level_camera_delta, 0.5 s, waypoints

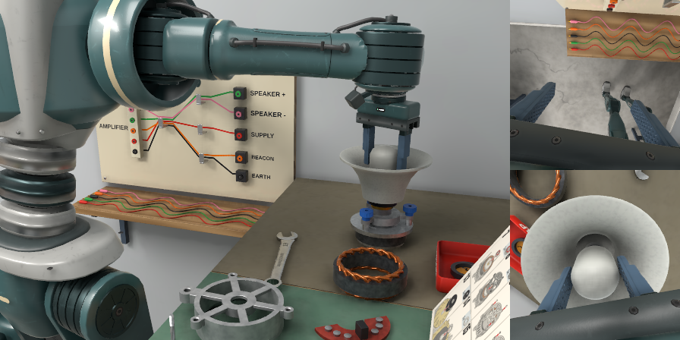R 249 313 999, 1 100 1, -70 0 72, 63. L -448 230 1414, 0 100 0, 86 0 -51, 110. Base. Camera 481, 0 31 95, 100 2 0

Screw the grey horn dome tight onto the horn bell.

R501500500500609501490 L500500500 B500500500
